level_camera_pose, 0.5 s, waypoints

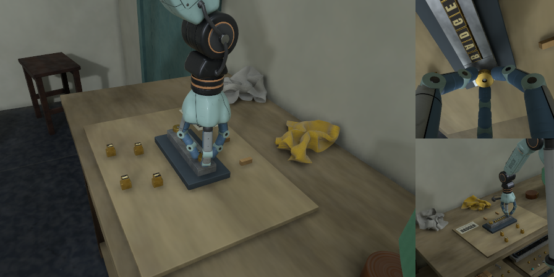R 11 383 539, 1 100 0, 91 -1 -41, 20, tips 0 -18 146, 16 9 146, -15 9 146. Base. Camera 449, 3 53 84, 100 -5 0
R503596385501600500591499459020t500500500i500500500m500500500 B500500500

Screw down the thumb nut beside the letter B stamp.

R503596385501600500505500400005t500506498i492498497m505495497
